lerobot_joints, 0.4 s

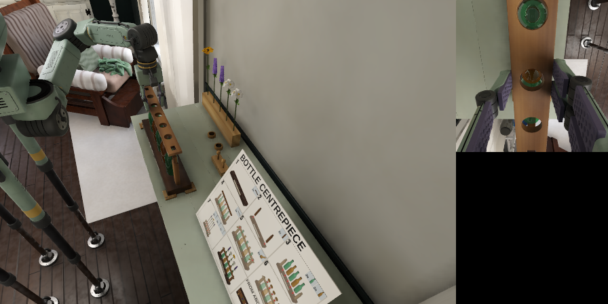R joints -72 109 64 122 -121 -99 -147, 578 29 212, 0 -1 -100, -100 -1 0, 43. Torso joints 606. Base. Camera 461 -826 781, 33 63 -70, 91 -41 6
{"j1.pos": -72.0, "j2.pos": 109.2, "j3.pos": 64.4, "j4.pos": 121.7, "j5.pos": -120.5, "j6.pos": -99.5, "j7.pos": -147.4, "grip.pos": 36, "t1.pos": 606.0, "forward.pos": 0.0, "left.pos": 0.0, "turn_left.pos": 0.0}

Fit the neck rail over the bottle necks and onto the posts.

{"j1.pos": -72.3, "j2.pos": 107.8, "j3.pos": 65.8, "j4.pos": 123.0, "j5.pos": -119.1, "j6.pos": -98.2, "j7.pos": -147.5, "grip.pos": 28, "t1.pos": 606.0, "forward.pos": 0.0, "left.pos": 0.0, "turn_left.pos": 0.0}
